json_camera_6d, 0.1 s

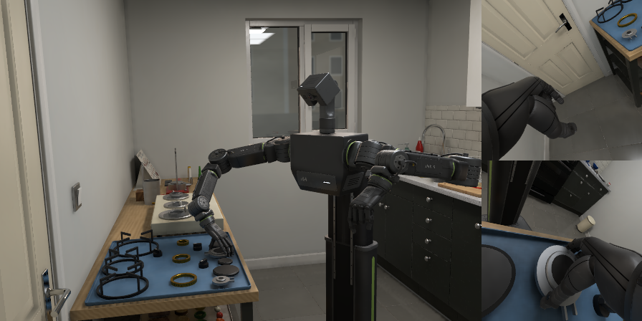R -85 368 1659, -2 99 16, 86 10 -50, 81, tips 13 -6 104, 18 97 99, 3 99 99, -11 96 99, -23 90 84. L 333 186 1132, 4 99 14, 90 -9 43, 26, tips 13 -13 104, 12 -66 105, 5 -37 63, -8 -34 56, -18 -33 50. Base. Camera 609, -3 -99 -14
{"right": {"position": [-0.085, 0.368, 1.659], "rotation": [0.509, -0.133, 0.850, 0.860, 0.098, -0.500], "gripper": 0.081, "thumb": [0.013, -0.006, 0.104], "index": [0.018, 0.097, 0.099], "middle": [0.003, 0.099, 0.099], "ring": [-0.011, 0.096, 0.099], "little": [-0.023, 0.090, 0.084]}, "left": {"position": [0.333, 0.186, 1.132], "rotation": [-0.440, -0.109, 0.891, 0.897, -0.094, 0.431], "gripper": 0.026, "thumb": [0.013, -0.013, 0.104], "index": [0.012, -0.066, 0.105], "middle": [0.005, -0.037, 0.063], "ring": [-0.008, -0.034, 0.056], "little": [-0.018, -0.033, 0.050]}, "base": [0.000, 0.000, 0.000]}

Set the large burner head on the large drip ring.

{"right": {"position": [-0.086, 0.354, 1.657], "rotation": [0.517, -0.134, 0.845, 0.856, 0.099, -0.507], "gripper": 0.076, "thumb": [0.014, 0.021, 0.106], "index": [0.017, 0.082, 0.104], "middle": [0.003, 0.093, 0.100], "ring": [-0.010, 0.091, 0.101], "little": [-0.024, 0.093, 0.082]}, "left": {"position": [0.333, 0.186, 1.132], "rotation": [-0.440, -0.109, 0.891, 0.897, -0.094, 0.431], "gripper": 0.026, "thumb": [0.013, -0.013, 0.104], "index": [0.013, -0.065, 0.105], "middle": [0.005, -0.037, 0.063], "ring": [-0.008, -0.034, 0.055], "little": [-0.017, -0.033, 0.050]}, "base": [0.000, 0.000, 0.000]}
